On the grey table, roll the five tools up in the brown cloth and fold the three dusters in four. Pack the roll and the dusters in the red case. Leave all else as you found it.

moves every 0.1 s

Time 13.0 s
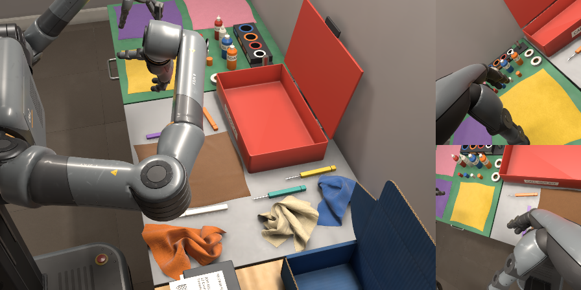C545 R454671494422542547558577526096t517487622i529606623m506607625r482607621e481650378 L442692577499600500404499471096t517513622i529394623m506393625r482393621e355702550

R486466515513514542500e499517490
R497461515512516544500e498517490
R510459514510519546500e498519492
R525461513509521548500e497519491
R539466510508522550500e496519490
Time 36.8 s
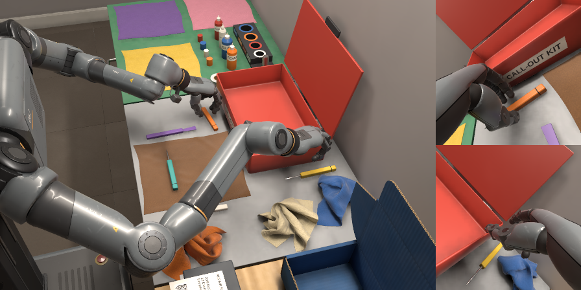C545 R560716459522597514580474554041t571566602i531625613m506623623r485567616e471688371 L495734521509599505409510460024t517474624i525433624m506433624r487460567e388707547

Rt495545465i503525481m500541476r492589497
Ri501511489m500518485r495551480
Rt494506496i500501499m500506494
Rt497494506i497478518m500480514r501495504
Rt493480512i494445529m500432519r504455518
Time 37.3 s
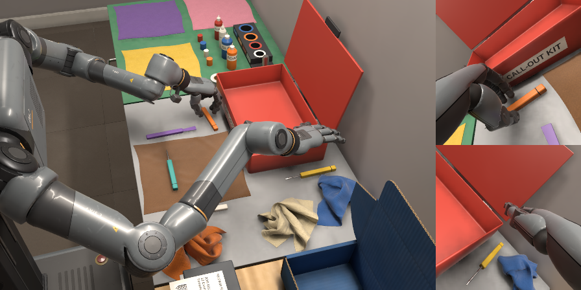C545 R560716459522597514580474554019t561596580i531627612m506636615r479633607e471688371 L495734521509599505409510460024t517474624i525433624m506433624r487460567e388707547

Rt482468511i492423521m500403487r508414499
Rt470458502i493432505m500423458r507416461
Rt470463494i496459496m500465458r503452448
Rt481479494i498481495
Rt490491495i500498500m500498493
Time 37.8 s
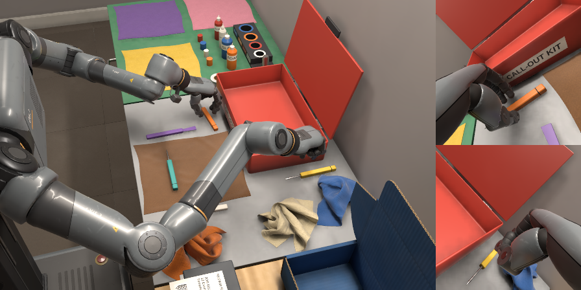C545 R560716459522597514580474554000t535548586i523540621m506544579r487540568e471688371 L495734521509599505409510460024t517474624i525433624m506433624r487460567e388707547

Rt490496496i500505502m500500495
Rt490496495i501508503m500500496
Rt491497495 L500502500
Rt491497497i501510504 L500503500
Rt491498497i501512504 L500503500
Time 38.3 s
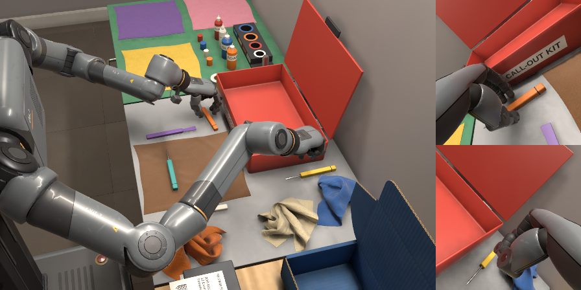C545 R560716459522597514580474554000t535545585i523538620m506544575r487540567e471688371 L495735521509599505409510460024t517474624i525433624m506433624r487460567e388707547

Rt491497496 L500502500
Rt492497496 L500502500
Rt492496497i501513505 L500503500
L500503500
Rt492496496 L500500500
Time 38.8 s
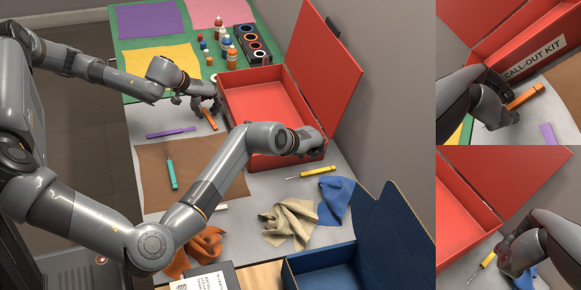C545 R560716459522597514580474554000t535544585i523537620m506544575r487540567e471688371 L495736521510599504409511460024t517473624i525433624m506433624r487460567e387708547

hold
Rt493496495i501514505
Rt493496497i501515506
Rt493496496
hold
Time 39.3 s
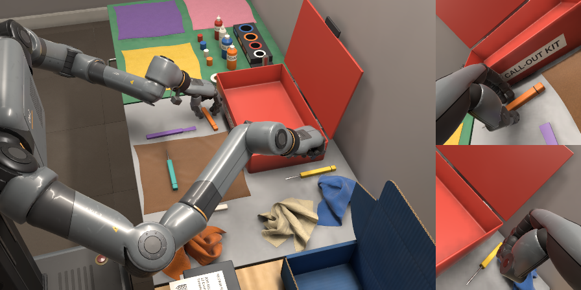C545 R560716459522597514580474554000t529541582i524549624m506544575r487540567e471688371 L495735521509599505409510460024t517474624i525433624m506433624r487460567e387708547

Rt497499497i500503501 L500500500500500501500
Rt498500498 L499500500499500502500t500499500
Rt498501498i500499500 L499501500498500503500
Rt498501498 L499501500498500504500
Rt498502498 L500501499498500504500t500501500
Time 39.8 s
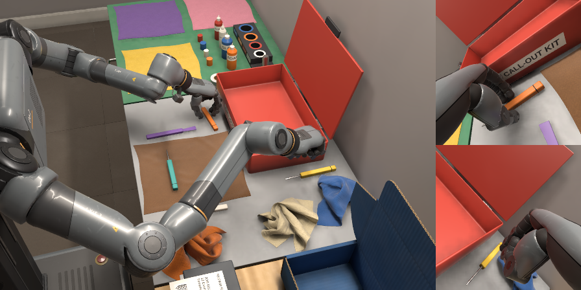C545 R560716459522597514580474554000t526542581i524549624m506544575r487540567e471688371 L495736521504600502408505460023t517473624i525433624m506433624r487460567e389707547

Ri500499500 L500501499499500503500t500501500
Rt499501499
Rt499501499
hold
Rt499501499i500499500 Lt500499500i500501500m500501500
Rt500501499i500501500 Lt500496500i500504500m500504500
Ri500501500
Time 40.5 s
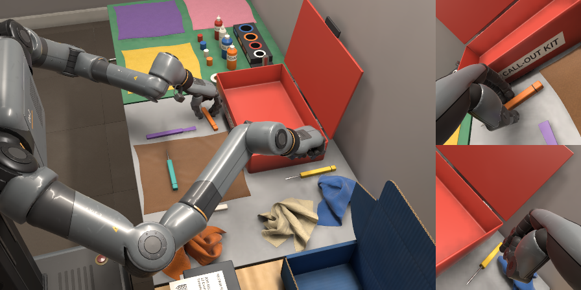C545 R560716459522597514580474554000t523543581i523547624m506544575r487540567e471688371 L495736521502600501408503460023t517473623i525433624m506434624r487460567e390707547

Rt500501500i500501500 Lt500496500i500504500m500504500
Ri500499500 Lt500496500i500504500m500504500
Ri500499500 Lt500496500i500504500m500504500
Lt500496500i500504500m500504500
Lt500499500i500499500m500499500
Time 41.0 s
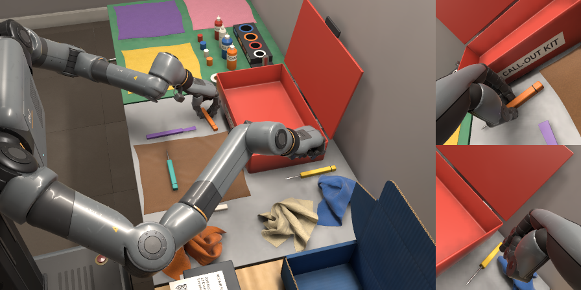C545 R560716459522597514580474554000t524544581i524548624m506544575r487540567e471688371 L495736521502600501408503460011t517468624i525439625m506440625r487460567e390707547

Lt500495498i500502499m500501499r500500499
Lt501490496i500504498m500504498r500500497
Lt501487496i499507498m500506498
Lm500506498r500500497
Lr500500497
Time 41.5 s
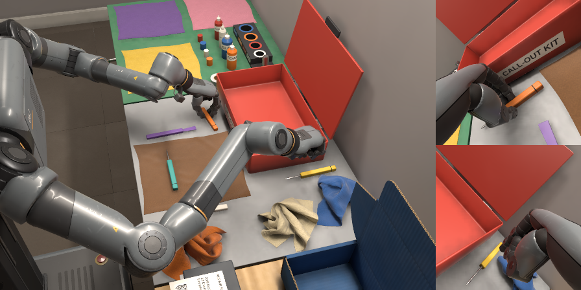C545 R560716459522597514580474554000t524544581i524548624m506544575r487540567e471688371 L495736521502600501408503460009t517466623i525440624m506440624r487460563e390707547

Lr500500497
Lr500500497
hold
Lr500500497
hold
hold
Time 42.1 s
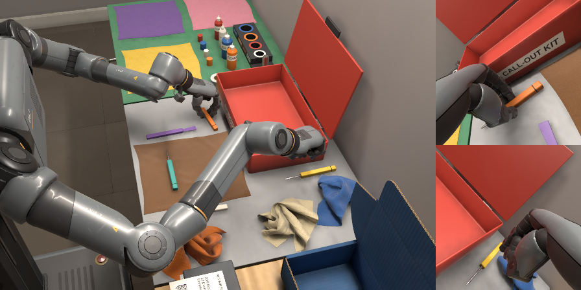C545 R560716459522597514580474554000t524544581i524548624m506544575r487540567e471688371 L495736521502600501408503460009t517466623i525440624m506440624r487460558e390707547

R501500500 L499495500r500499499
R502501500501500499500 L498489499
R503502500502500497500 L496480495500501500500
R504503500502500496500 L492474489500502500500r500499499
R505504500503500495500 L488474479500503500500
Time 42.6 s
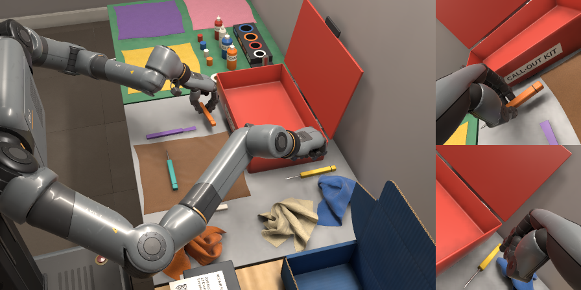C545 R562717459525595516579470554000t524544581i524548624m506544575r487540567e471690371 L493728518503600501408503461009t517466623i525440624m506440624r487459557e391706548

R506504500504500495500 L486478469500504500500
R506506499504500495500 L486486461500504500500
R505508499503500495500 L487495458500503501500
R504508500503500495500 L487500457500503501500e513506489
R504508500504500495500 L488501457500504500500
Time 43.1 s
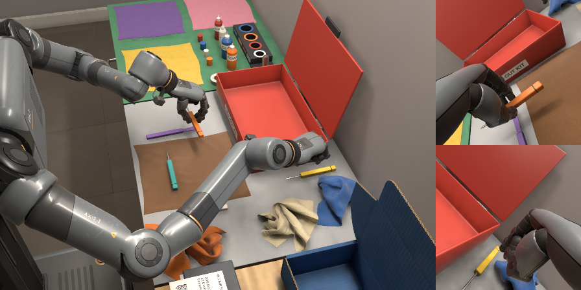C545 R565721459534591523576459552000t524544581i524548624m506544575r487540567e468694372 L485722497502600501405503467009t517466623i525440624m506440624r487458557e396708543

R503509500503500495500 L489501457500504500500
R501509500502500496500 L490502457500503500500
R501511500502500497500 L491502456500503500500
R501513500 L492504458499504501500
R501514500 L495512466499504501500
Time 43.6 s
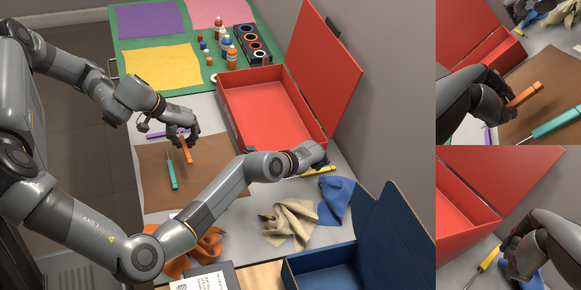C545 R566726459539588526573453550000t524544581i524548624m506544575r487540567e465700373 L480723473502600501403503474009t517466623i525440624m506440624r487458557e405713533

R501512501 L497519477e504503492
R500508501 L498518486500501500500
R499504501 L499512493
L499506498500501500500
R500501499 L500502500
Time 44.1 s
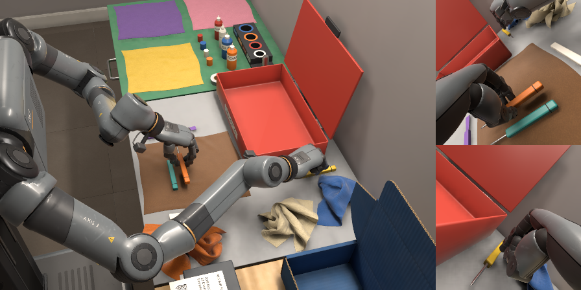C545 R566730460539588526573453550000t524544581i524548624m506544575r487540567e464701374 L479731466502600501403503476009t517466623i525440624m506440624r487458557e406714530

hold
R500500500
hold
L500501500
L500504500
L500508500500501500500t502489497m500506497r500499500
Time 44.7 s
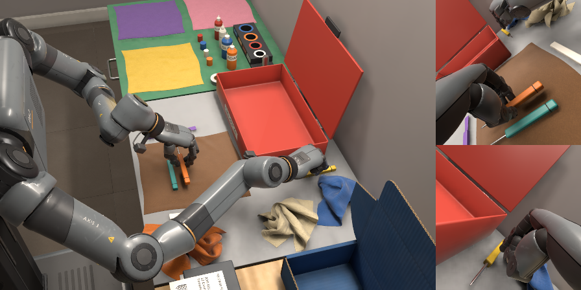C545 R566730459539588526573453550000t524544581i524548624m506544575r487540567e464701374 L480732466502600501403503477009t517466623i525440624m506440624r487458557e406714530

L501509500
L501508500
L500505500500501500500
L500503500
L500501500
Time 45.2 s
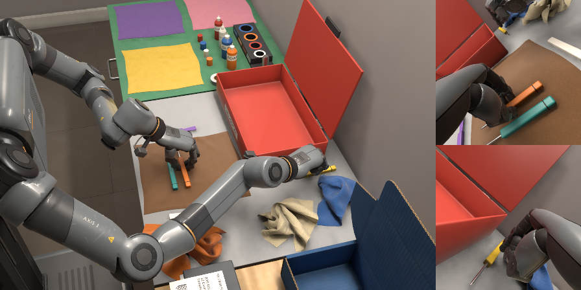C545 R566730459539588526573453550000t524544581i524548624m506544575r487540567e464701374 L480735466502600501402503478009t517466623i525440624m506441624r486457557e404714531

hold
hold
hold
L500501500
L500502500
L499503500
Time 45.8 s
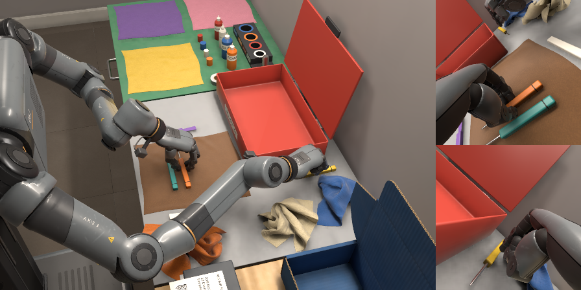C545 R566730459539588526573453550000t524544581i524548624m506544575r487540567e464701374 L480736466502600501402503479009t517466623i525440624m506441624r486457557e404714531

L499503500
L500500500t501487496m500505498
hold
hold
hold
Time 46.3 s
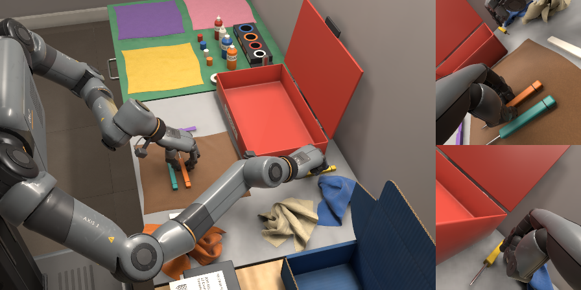C545 R566730459539588526573453550000t524544581i524548624m506544575r487540567e464701374 L480736466502600501402503478009t517466623i525440624m506440624r486457557e404715531

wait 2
Lt501488496
Lt501492498i500504499m500503499r500501502
L499500500t500499499i500499500m500499500r500501505
Lt500504500i500497500m500496500r500502509
Lt500505500i500497500m500496500r500502507
Li500497500r500501505
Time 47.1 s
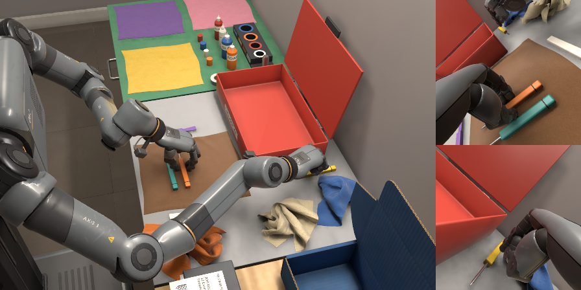C545 R566730459539588526573453550000t524544581i524548624m506544575r487540567e464701374 L480736466502600501402503479017t517470623i525437625m506436624r487460565e404715531

Li500499500
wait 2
Lt500500501
L500499500
L500497500
L500494500
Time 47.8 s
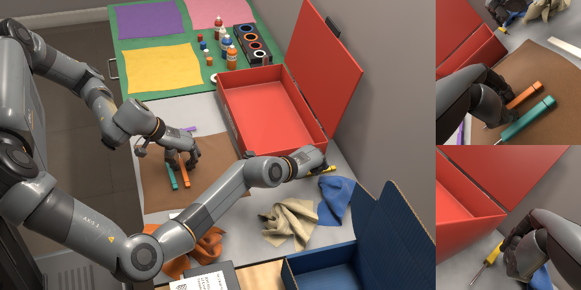C545 R566730459539588526573453550000t524544581i524548624m506544575r487540567e464701374 L480735466502600501402503478018t516471624i525436625m506436624r487460567e404714531

L500489499
L500487499t500500499
L500491500
hold
hold
hold
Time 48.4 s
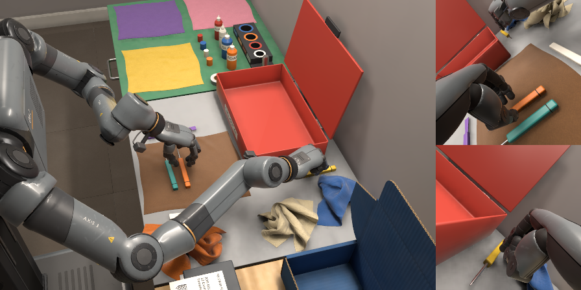C545 R566730459539588526573453550000t524544581i524548624m506544575r487540567e464701374 L480731466502600501402503479018t517471623i525436625m506436624r487460567e406714530

L499495501500501500500
L499490503500502500500
L498481505500504500500
L497475508500507500500
L496478510500511500500
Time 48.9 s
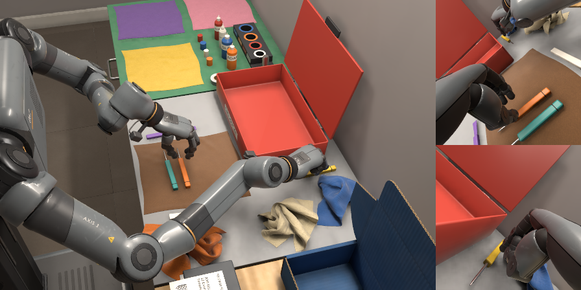C545 R566730459539588526573453550000t524544581i524548624m506544575r487540567e464701374 L479723468503600501401503485018t517471623i525436625m506436624r487460567e406712533

L495485512500514500500
L495490513500515500500
L495493513500515500500
L495495512500516500500e486489520
L494496512501516501500
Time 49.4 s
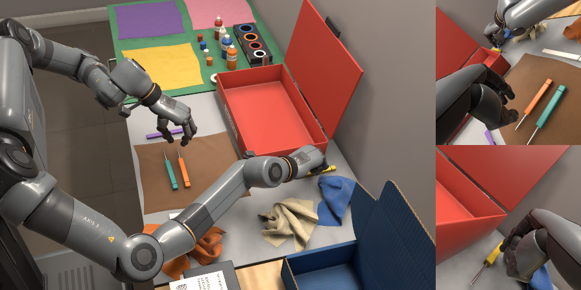C545 R566730459539588526573453550000t524544581i524548624m506544575r487540567e464702374 L476718475503600500401503514018t517471623i525436625m506436624r487460567e399707543

L494497513501515501500
L494497514500515500500
L494497514500515500500
L494497514500515500500
L494498514500515501500
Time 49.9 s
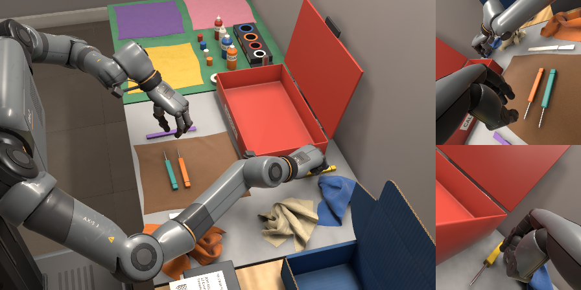C545 R566730459539588526573453550000t524544581i524548624m506544575r487540567e464702374 L473716482502600501409502542018t517471623i525436625m506436624r487460567e390702552

L494498513500516501500
L495498513500516501500
L495499513500515500500
L495500512500515500500
L495500512501515501500
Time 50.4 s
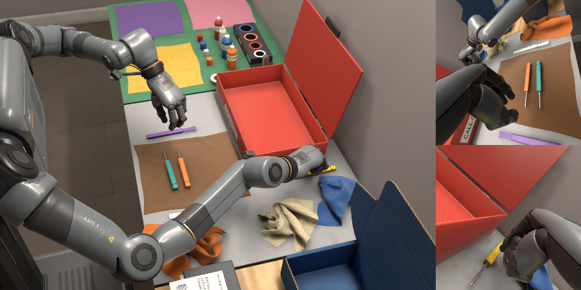C545 R566730459539588526573453550000t524544581i524548624m506544575r487540567e464702374 L470715489502600500426501567018t517471623i525436625m506436624r487460567e384695557

L496499512501515501500
L496500511500515500500
L496502511500516500500
L496504511500516500500
L497506510500515500500
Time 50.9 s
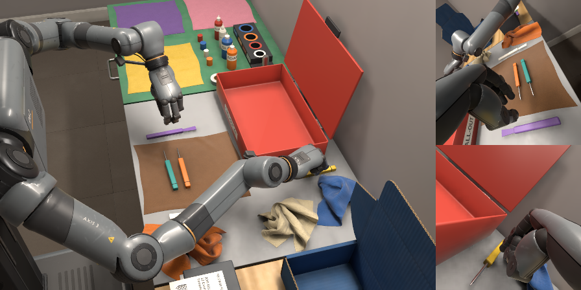C545 R566730459539588526573453550000t524544581i524548624m506544575r487540567e464702374 L467716496501600500450501586018t517471623i525436625m506436624r487460567e382692560

L497508509501515501500
L497507508501514500500
L498507507500512500500
L499505505500508500500
L499503503500505500500
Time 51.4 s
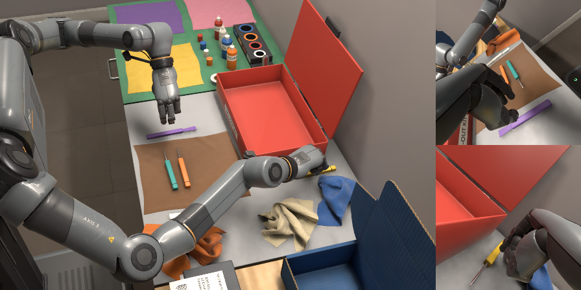C545 R566730459539588526573453550000t524544581i524548624m506544575r487540567e464702374 L466720500501600500472500596018t517471623i525436625m506436624r487460567e383691560

hold
hold
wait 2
R499501500
R498502500
R498502501
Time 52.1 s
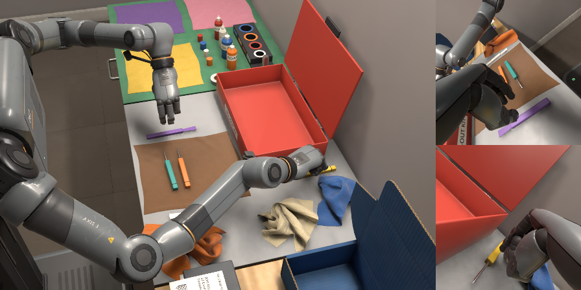C545 R566731459539588526573453550000t524544581i524548624m506544575r487540567e463702374 L466720500501600500473500596018t517471623i525436625m506436624r487460567e383691560

R498502501
R498502500
R499502500
R500502500
R500503500
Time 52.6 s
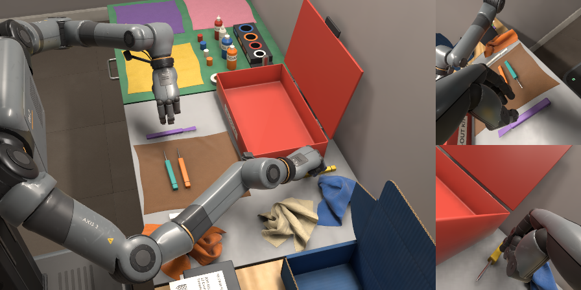C545 R565732460539588526573453550000t524544581i524548624m506544575r487540567e463703374 L466720500501600500473500596018t517471623i525436625m506436624r487460567e383691560

R500503500
R500502500
R500502500
R500503500
R500503500
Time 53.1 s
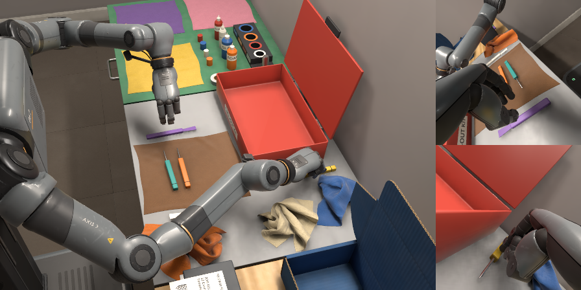C545 R565734460539588526573453550000t524544581i524548624m506544575r487540567e463703375 L466720500501600500473500596018t517471623i525436625m506436624r487460567e383691560

R499502500
R499502500
R500503500
R500504500
R500500500
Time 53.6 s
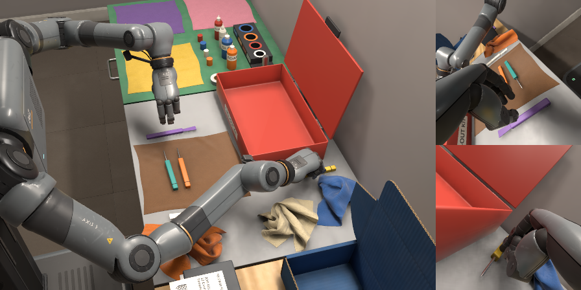C545 R565734460540588527573452550000t524544581i524548624m506544575r487540567e462704375 L466720500501600500473500596018t517471623i525436625m506436624r487460567e383691560

Ri500498499
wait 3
Ri500499500
Ri500500501
R499501499i500499500
R498501498
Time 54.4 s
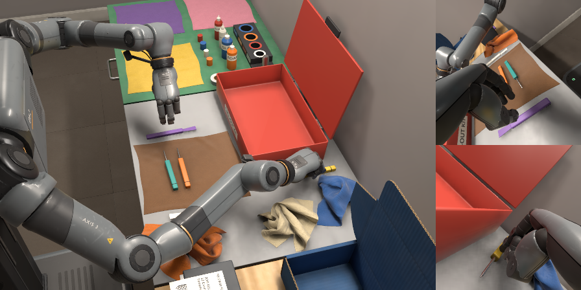C545 R565734460539588526573453550000t523544581i524548624m506544575r487540567e462704375 L466720500501600500473500596018t517471623i525436625m506436624r487460567e383691560

R495501497
R492501496
R490501495
R489502494i500497499
R489502494
